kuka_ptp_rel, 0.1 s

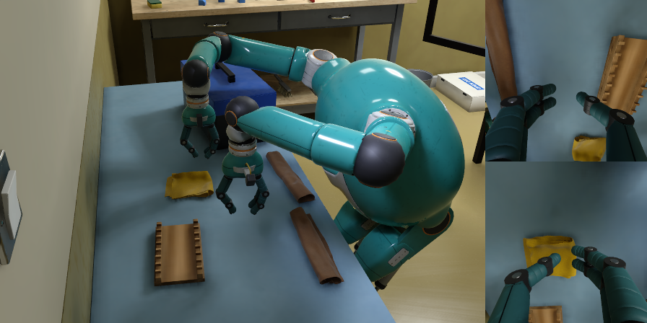R joints 125 51 -74 98 102 -94 -102, 501 -56 90, -1 0 -100, -100 6 1, 16, tips 0 -17 145, 12 16 147, -12 16 147. L joints 135 90 -90 118 -70 89 54, 449 261 115, 0 0 -100, 100 -3 0, 30, tips 0 24 145, 12 -23 147, -12 -23 147. Torso joints 336. Base. Camera 643 1180 788, -18 -84 -51, -98 21 0

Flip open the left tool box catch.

R: PTP_REL {A1 1.42, A2 0.63, A3 1.07, A4 0.15, A5 1.45, A6 -1.63, A7 -0.07}
R: GRIP(16.2)
L: PTP_REL {A1 -0.07, A2 -0.01, A3 -0.04, A4 0.00, A5 -0.04, A6 -0.07, A7 -0.02}
